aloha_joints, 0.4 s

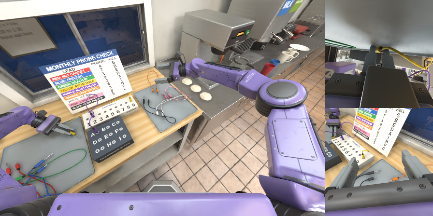R joints 106 22 58 63 29 -50 88, 669 20 221, 19 93 -31, 97 -14 19, 94. L joints 102 69 34 50 26 -121 84, 409 521 22, -12 -79 -60, 99 -15 0, 16. Torso joints 826. Base. Head 0 52. Camera 126 0 596, 62 0 -78, 0 -100 0
[1.773, 1.206, 0.586, 0.878, 0.454, -2.117, 1.466, 0.17, 1.848, 0.380, 1.007, 1.097, 0.508, -0.878, 1.539, 1.00, 0.826, 0.000, 0.000, 0.000, -0.001, 0.899]

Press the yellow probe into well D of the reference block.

[1.750, 1.196, 0.592, 0.858, 0.482, -2.134, 1.464, 0.02, 1.848, 0.378, 1.007, 1.095, 0.508, -0.879, 1.540, 1.00, 0.826, 0.000, 0.000, 0.000, -0.001, 0.897]
